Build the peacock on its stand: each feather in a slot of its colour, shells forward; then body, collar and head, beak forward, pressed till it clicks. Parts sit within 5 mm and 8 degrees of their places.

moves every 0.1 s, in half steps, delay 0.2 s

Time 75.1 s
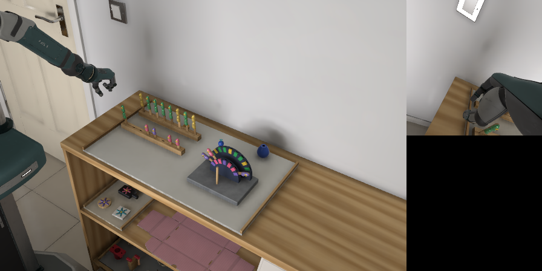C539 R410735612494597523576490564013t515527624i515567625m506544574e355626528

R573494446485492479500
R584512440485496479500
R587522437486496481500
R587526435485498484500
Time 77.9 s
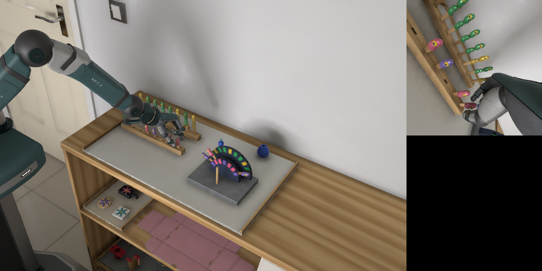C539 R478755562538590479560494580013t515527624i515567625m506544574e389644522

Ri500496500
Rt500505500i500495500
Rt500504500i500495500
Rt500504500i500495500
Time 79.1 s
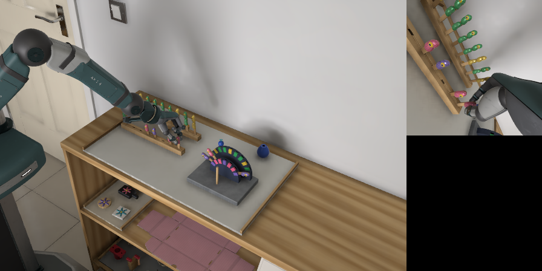C539 R479753562538590479560494580001t515535625i516558625m506544573e388643522

hold
hold
Rt500502499
hold
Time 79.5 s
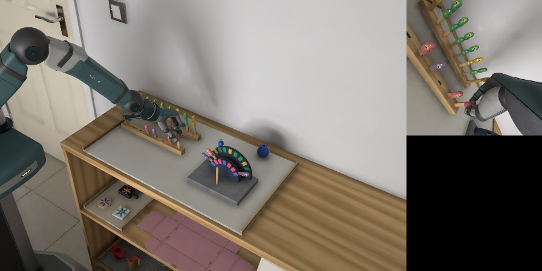C539 R478751562538590479560494580001t515535625i516558625m506544573e387642521

hold
R500504500
R500508500
R500512500t501502500
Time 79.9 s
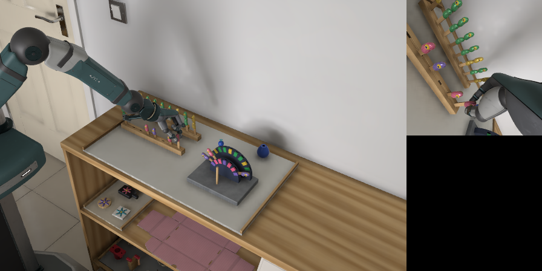C539 R479751562538590479560494580000t515536624i516558625m506544573e387642521

R500514500
R500514500
R500512500t500501500
R498508501
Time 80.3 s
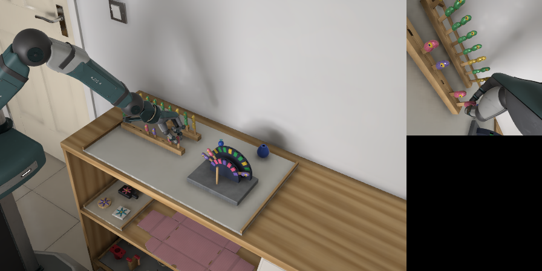C539 R479753562538590479560494580000t515536625i516558625m506544573e388643522

Rt500499500i500501500
Rt500497500i499504500
Rt500494500i499506500
Rt500491500i499508500m500500501
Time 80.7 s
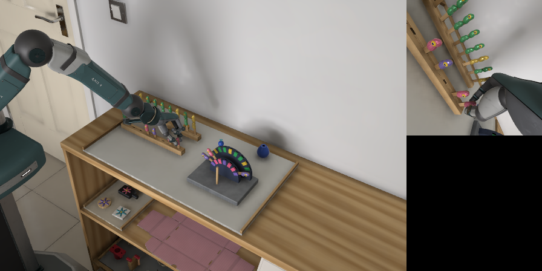C539 R478755562538590479560494580001t515535625i516558625m506544573e389644522

Rt500493499
hold
Rt500499500
hold
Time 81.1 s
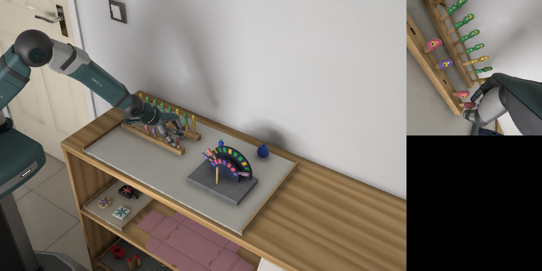C539 R478755562538590479560494580013t515527624i515566625m506544574e389644522

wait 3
Rt500506500i500496500
hold
Rt500506500i500496500
Rt500505500i500495500
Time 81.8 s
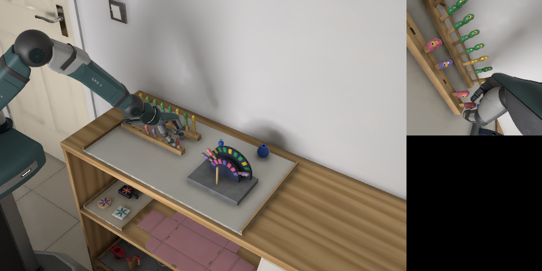C539 R478755562538590479560494580010t515529625i515565625m506544574e389644522

Rt500505500
Rt500505500i500495500
Rt500505500i500495500
Rt500501499i500499499
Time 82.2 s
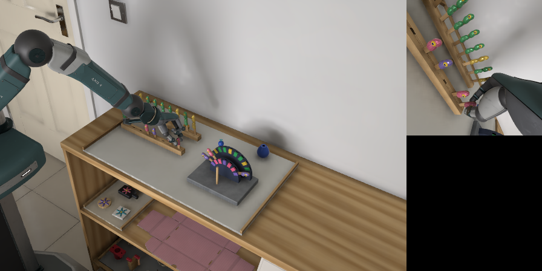C539 R478755562538590479560494580002t515535625i516560625m506544574e389644522

R500496500i500499499
R500488500m500499499
R500482500
R499480498
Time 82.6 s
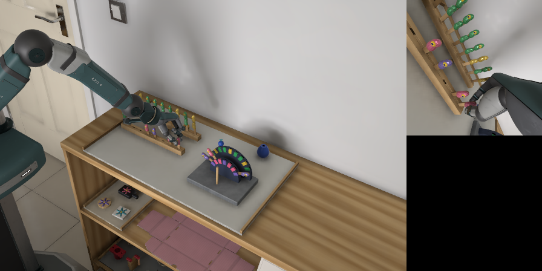C539 R478754562538590479560494580001t515536624i516559625m506544574e388644522

R500484500m500500499
hold
hold
hold
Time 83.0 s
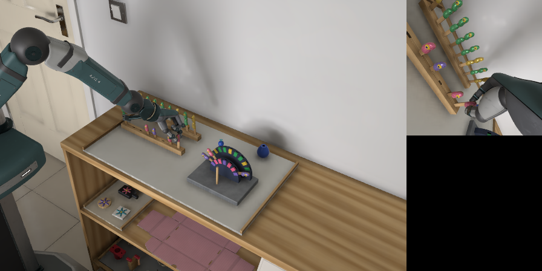C539 R478751562538590479560494580001t515536624i516559625m506544573e387642521

R499500498
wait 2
Rt501502500
hold
R500492500
R500480500
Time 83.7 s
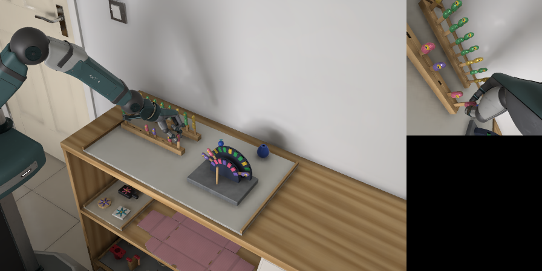C539 R478751562538590479560494580001t515536624i516559625m506544573e387642521

R494460500502500499500t500501500
R480440496503502501500
R462422493505504503500
R443416491508506504500
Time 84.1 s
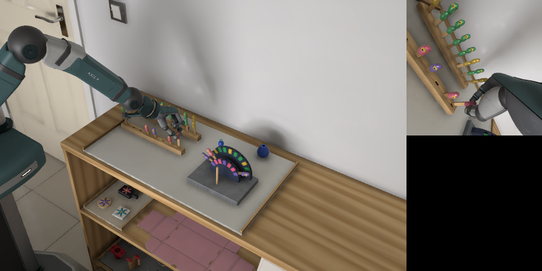C539 R478747562538590479560493580000t516536624i516559625m506544573e385640520

R429418493508506506500
R422424497509506508500
R416438512511504509500
R408456529514504510500
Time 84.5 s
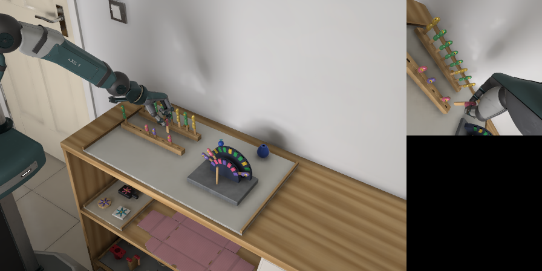C539 R467731561536592482563491577001t515536625i516559625m506544573e371629515

R407478544515502514500
R409494558515500514500
R411504565515500514500
R410508568515498514500
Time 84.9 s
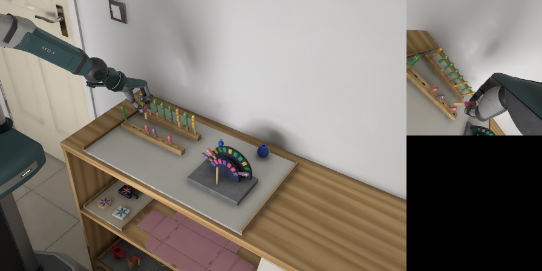C539 R449721566529595490565488575001t515536625i516559625m506544573e357622510

R408508566515498514500t499502499
R408508566514498517500
R408506568514498517500
R408508568512496517500t500501500
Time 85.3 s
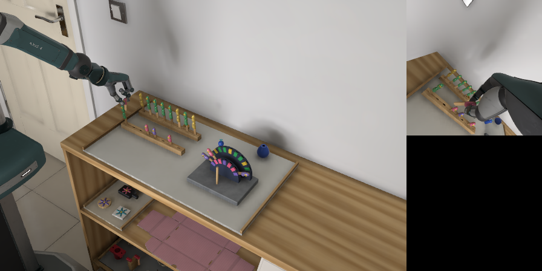C539 R431722579520598500566487574001t515536625i516559625m506544573e350620511

R409508570512496517500
R408508568512496517500
R408508568512496517500
R408508568510496518500
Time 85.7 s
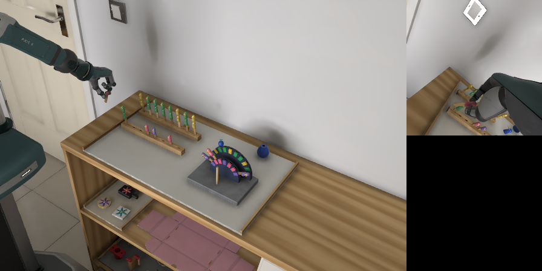C539 R413724592508599509566488574001t515536624i516559625m506544573e347620513

R417508562507498517500
R432506551506498513500
R454504535505498509500
R476500518
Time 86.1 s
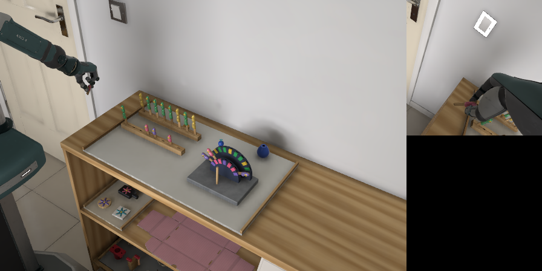C539 R395726606496599515565491575001t515536625i516559625m506544573e345620516

hold
hold
hold
B501500500
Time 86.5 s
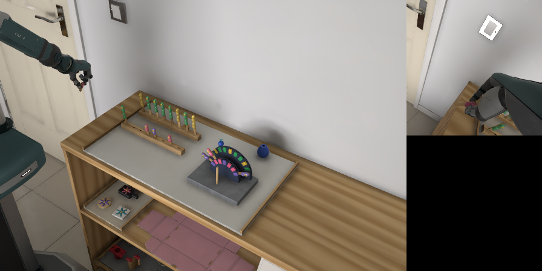C539 R389726610492598517565492575001t515536625i516559625m506544573e344620518

B506500500
B513500500
B520500500
B527500500
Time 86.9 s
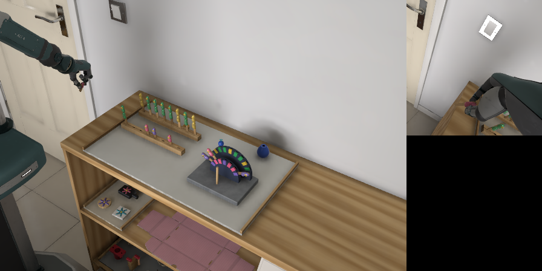C539 R390726610492598517565492575001t515536625i516559625m506544573e345620518

B533500501
Rt501502499 B539500501
B545500501
B551500501
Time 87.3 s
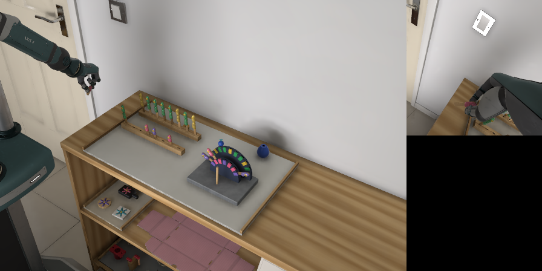C539 R399726603492598517565492576001t515536625i516559625m506544573e353620512

B556500501
Rt500501500 B561500501
B565500501
B568500501
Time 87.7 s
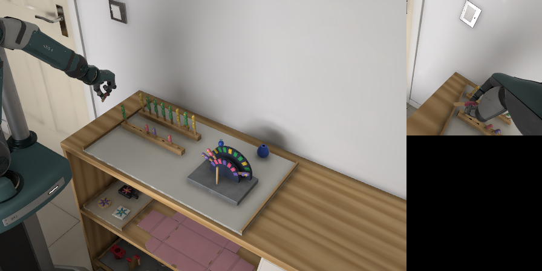C539 R416726590492598517565492576000t516536624i516559625m506544573e369620500

B571500501
B574500502
B576500502
B577500502
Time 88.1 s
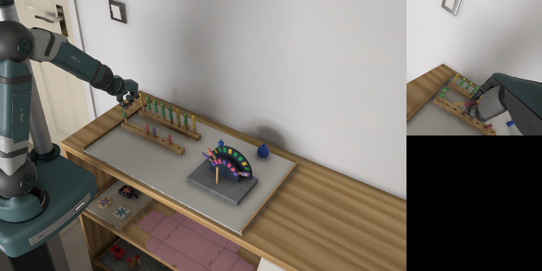C539 R439726574492598517565492576001t515536624i516559625m506544573e392620483

B577500501
B577500501
B577500501
B575500502
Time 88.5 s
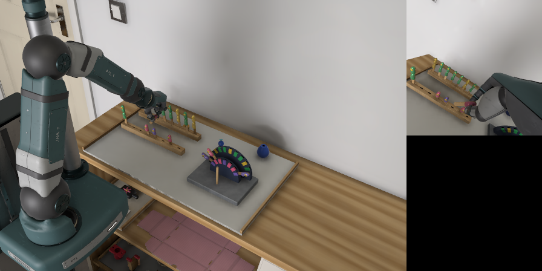C539 R464726555492598517564492576001t515536624i516559625m506544573e417620465

B573500502
B570500502
B567500501
B564500501
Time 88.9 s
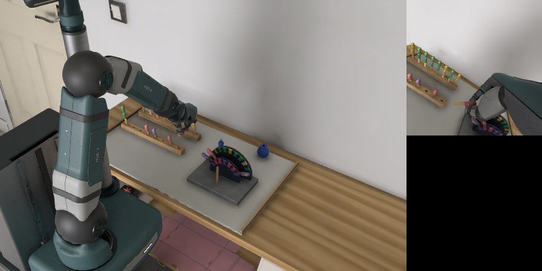C539 R488726538492598517564492576001t515536624i516559625m506544573e442620447

Rt499502500 B560500501
B555500501
B549500501
B544500501
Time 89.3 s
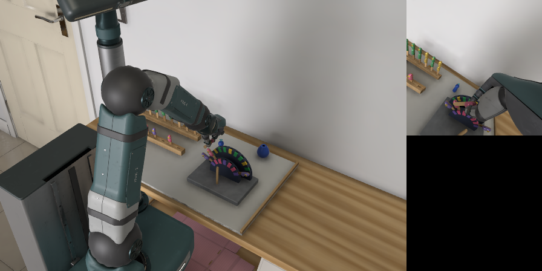C539 R509726523492598517564492577000t515536625i516559625m506544573e464620432

Rt500501499 B537500501
B531500500
B525500500
B518500500
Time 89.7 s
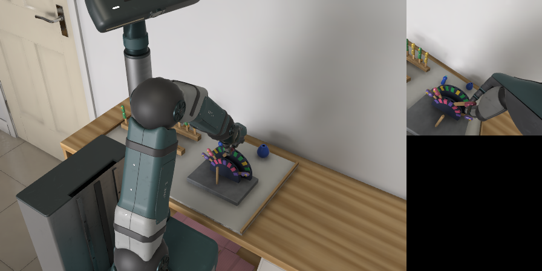C539 R523726513492598517564492577000t515536625i516559625m506544573e479620421

Rt501502500 B511500500
hold
R498500501
hold
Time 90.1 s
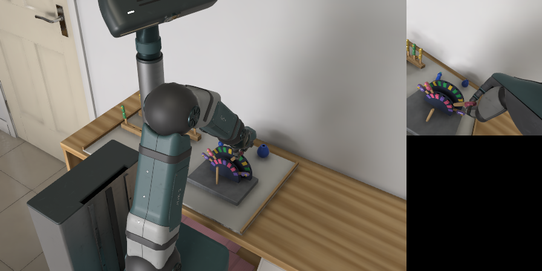C539 R528726509492598517564492577000t515536624i516559625m506544573e486620416

hold
R503502501
R511518509497498499500
R522536516495496497500
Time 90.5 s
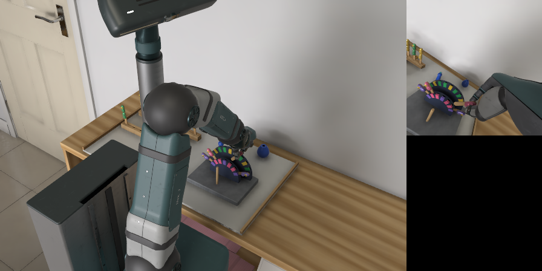C539 R528726509492598517564492577000t515536625i516559625m506544573e486620416

R524552522493496498500
R520554523493496498500
R508540519
R499522511500498500500
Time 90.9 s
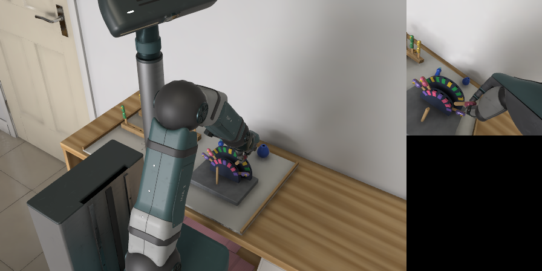C539 R532734513493599513562494578000t515536625i516559625m506544573e490623423

R495508504
hold
hold
hold
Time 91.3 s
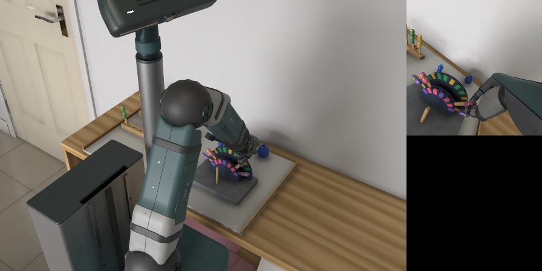C539 R532739515493599512561494579000t515536625i516559625m506544573e492626428

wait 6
R499502503
hold
R497504505
R497504505
hold
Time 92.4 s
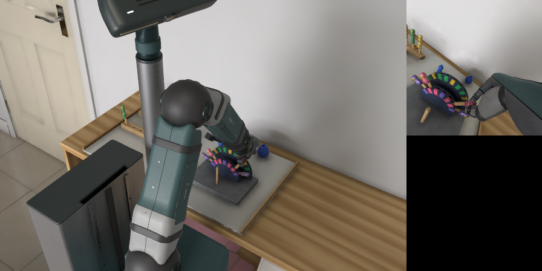C539 R532739515493599512561494579000t515536625i516559625m506544573e492626428

R498502501
R500502500
hold
hold
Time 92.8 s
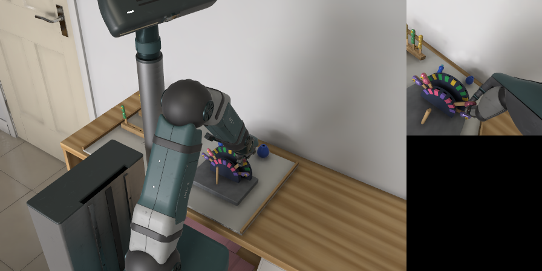C539 R532739516493599513560494579000t515536625i516559625m506544573e492627429

hold
R500506500
R503512501
R499518503500498500500
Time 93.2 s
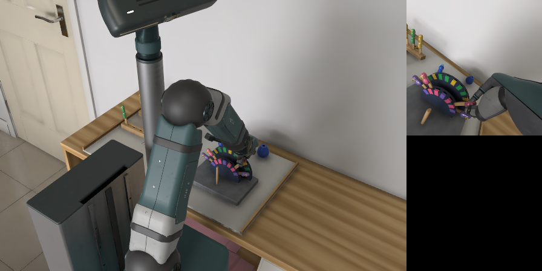C539 R532740516493599513561494579000t515536625i516559625m506544573e493627429

R494518506
R492516507500498500500
R493512504500498500500t499501500
Rt500501500i500499500
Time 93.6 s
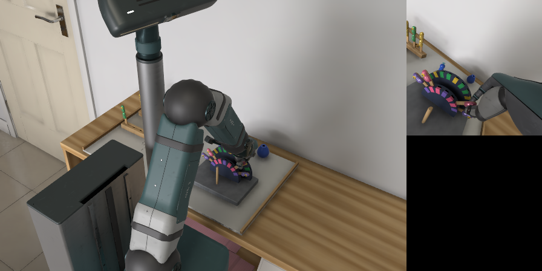C539 R532743516493599512560494580000t515536625i516559625m506544573e493628432

R498502501t500499500i500501500
Rt501497500i500504500
Rt501494500i500506500
Rt500493500i499506500m500500501
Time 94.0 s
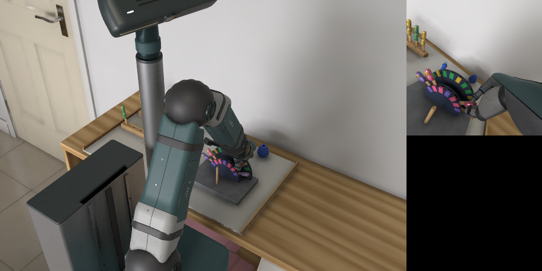C539 R531744517493599512559494580001t515536625i516559625m506544573e494629433

Ri499503500
hold
Rm500500501
hold
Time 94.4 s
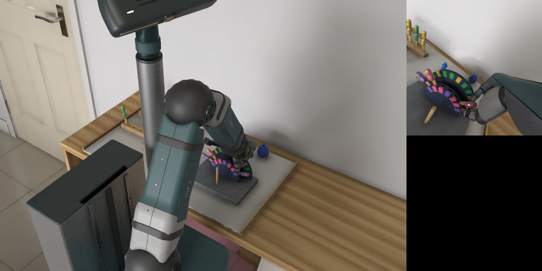C539 R531744517493599512559494580010t515529625i515565625m506544573e494629433

hold
R505488496
R512476490500502500500
R528464481499504498500
R545462471496504495500i500501500
R566470463493502492500
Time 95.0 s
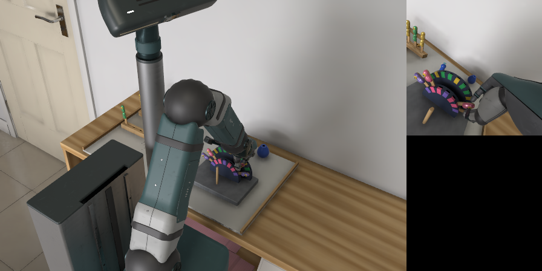C539 R532742517493599512560494580011t515528625i515565625m506544574e493628431

R581482456491502490500
R588488454488502489500i500501500
R592488452488500487500t500499499
R591490451486500488500i500501500
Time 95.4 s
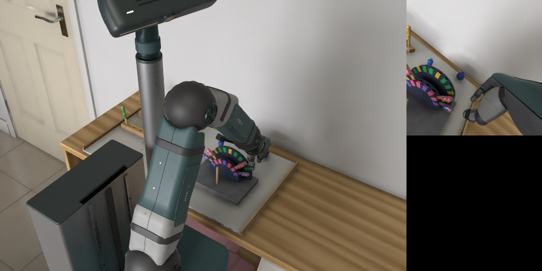C539 R544736509498600508561495579011t515528625i515565625m506544574e495626426

R590490451488500489500t500499500
R575492460489500491500
R559492469491498492500
R534496481
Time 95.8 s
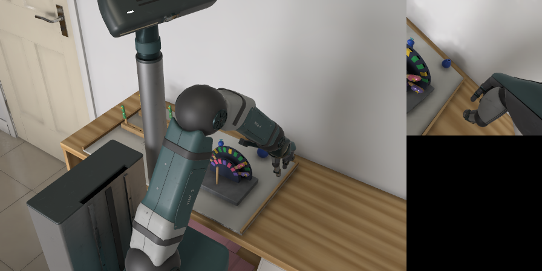C539 R562734500506600500561497579012t515527624i515566625m506544574e500626423

hold
hold
hold
hold
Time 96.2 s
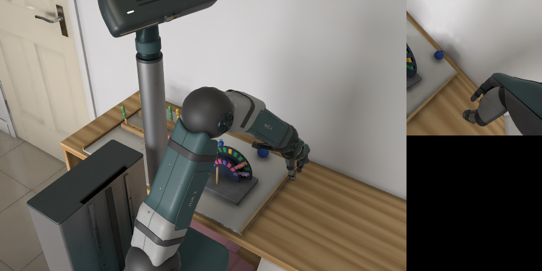C539 R570733496509599496560498580013t515527625i515566625m506544574e502627423

B496500500
B489500500
B479500500
B471500500
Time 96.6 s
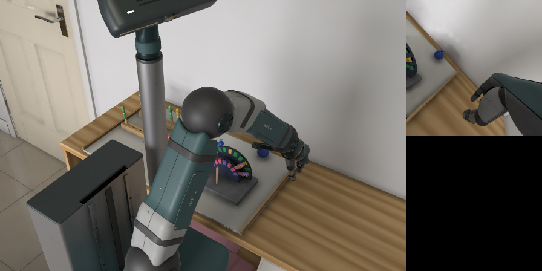C539 R569733496509600496560498580013t515527625i515566625m506544574e502627423

B463500500
B456500500
B449500499
B442500499
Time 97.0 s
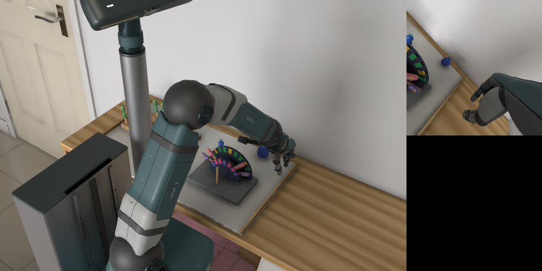C539 R559733503509599496560498580013t515527625i515566625m506544574e493627429

B437500499
B433500500
B429500499
B427500499
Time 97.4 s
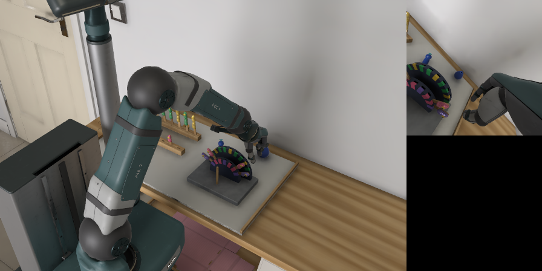C539 R539733517509599496560498580013t515527625i515566625m506544574e474627442

B425500499
B425500500
B425500500
B427500499
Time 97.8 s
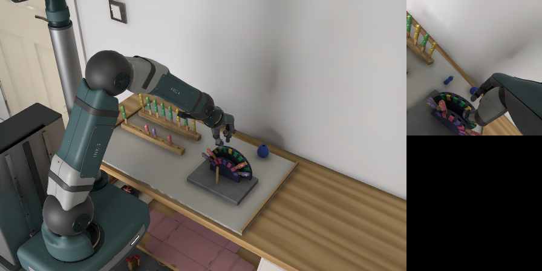C539 R515733534509599496560498580013t515527625i515566625m506544574e450627460

B429500499
B433500499
B437500500
B443500500
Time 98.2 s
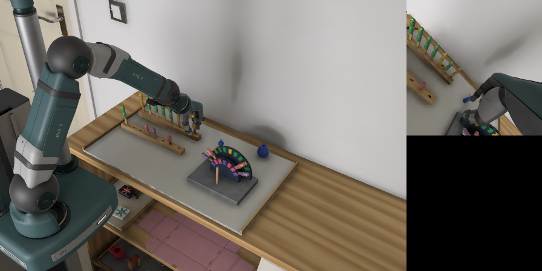C539 R491733552509599496561498580013t515527625i515566625m506544574e425627477

B449500500
B456500499
B463500499
B470500500
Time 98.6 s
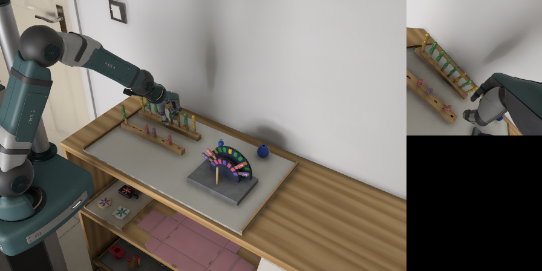C539 R472733565509599496561498579013t515527625i515566625m506544574e406627491

B479500500
B488500500
hold
hold
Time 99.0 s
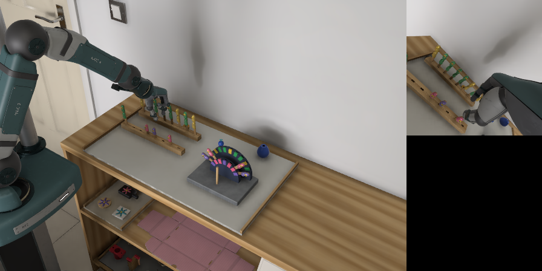C539 R463733571509599496561498579013t515527625i515566625m506544574e395627498

hold
hold
R509520495497500499500
R522542489
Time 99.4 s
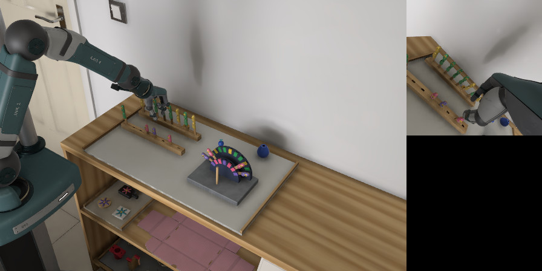C539 R463733571509599496561498579013t515527625i515566625m506544574e394627499

R534566483495500497500
R540576481494500495500
R531570484
R518556490497500499500
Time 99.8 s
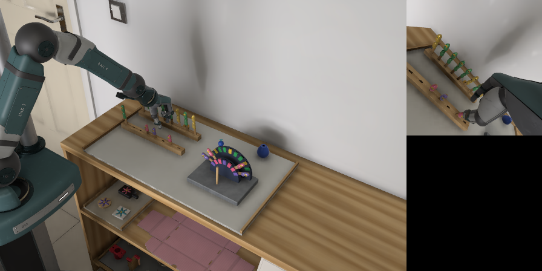C539 R468743569510599493561499580013t515527625i515566625m506544574e399630502

R506538494
R503526497
R501514497
hold
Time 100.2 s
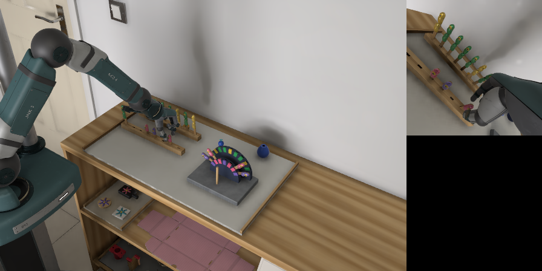C539 R471754567511599491561500580013t515527625i515566625m506544574e406636506

hold
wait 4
R500498500
R502496499t500506500i500496500
hold
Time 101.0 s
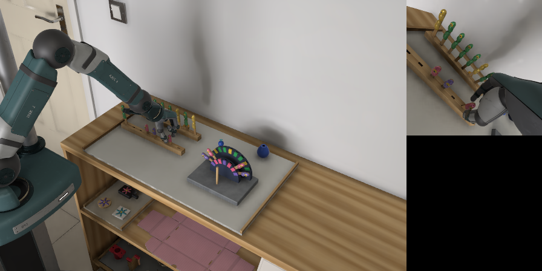C539 R471755567511599491561500579013t515527625i515566625m506544574e407637507

Ri500496500
Rt500505500i500496500
Rt500505500i500496500
Rt500505500i500496500
